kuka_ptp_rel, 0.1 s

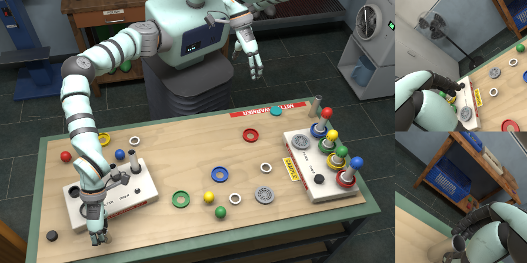R joints 110 88 -121 65 110 -46 49, 594 -619 928, 0 0 -100, 82 -58 0, 24, tips 12 21 104, 20 56 106, 5 57 105. L joints 136 34 -71 89 -132 119 -135, 462 -75 1166, 0 0 -100, -100 0 0, 81, tips 13 10 103, 18 -89 104, 3 -90 105. Torso joints 173. Base. Camera 1020 -585 1806, -52 33 -79, 53 85 0

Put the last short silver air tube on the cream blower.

R: PTP_REL {A1 -0.06, A2 -0.05, A3 0.01, A4 -0.05, A5 0.02, A6 0.04, A7 -0.02}
R: GRIP(15.0)
R: SET_thumb({thumb_x 0.0, thumb_y 1.3, thumb_z 0.0})
R: SET_index({index_x 0.4, index_y -1.7, index_z 0.0})
R: SET_middle({middle_x -0.1, middle_y -1.5, middle_z 0.0})
